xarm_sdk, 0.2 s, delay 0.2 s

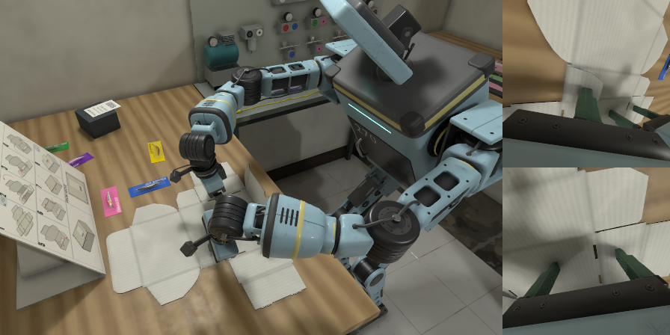R 598 -97 836, -20 0 -98, -2 -100 0, 104. L 676 67 853, 7 -44 -90, -5 -90 43, 0. Base. Camera 826 596 1550, -34 -69 -63, -90 44 -1
right.set_servo_cartesian([598.0, -97.3, 836.2, -179.9, 11.3, -0.9])
right.set_gripper_position(800)
left.set_servo_cartesian([676.2, 67.4, 853.3, 154.3, -4.9, -1.1])
left.set_gripper_position(0)
base.move(0.0, 0.0, 0.0)

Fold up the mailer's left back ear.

right.set_servo_cartesian([596.3, -98.9, 818.3, -179.6, 12.2, 0.4])
right.set_gripper_position(804)
left.set_servo_cartesian([669.6, 113.5, 877.2, 168.6, -5.1, -1.4])
left.set_gripper_position(1)
base.move(0.0, 0.1, 0.0)
